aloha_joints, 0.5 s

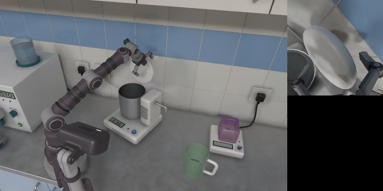R joints -4 51 17 28 -9 64 96, 439 130 275, 54 39 -75, 78 10 61, 92. Camera 0 -638 779, 39 69 -61, 87 -49 0
[-0.067, 0.896, 0.294, 0.485, -0.152, 1.113, 1.668, 1.00]

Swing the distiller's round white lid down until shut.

[0.019, 0.641, 0.293, 0.892, -0.204, 1.000, 1.724, 1.00]
